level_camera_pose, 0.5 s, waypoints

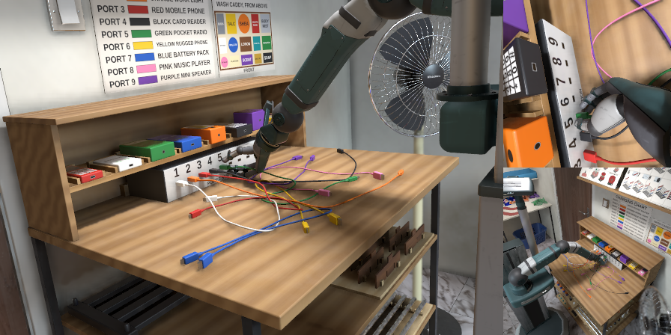R -84 289 1170, -94 20 28, 30 87 39, 20, tips 16 29 124, 24 65 125, 6 65 125. Base. Camera 1117, -2 25 97, 100 8 0
R479572542406520528530587539020t500500500i500500500m500500500 B500500500

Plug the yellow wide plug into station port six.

R493564538407523528533585540020t500499500m500501500
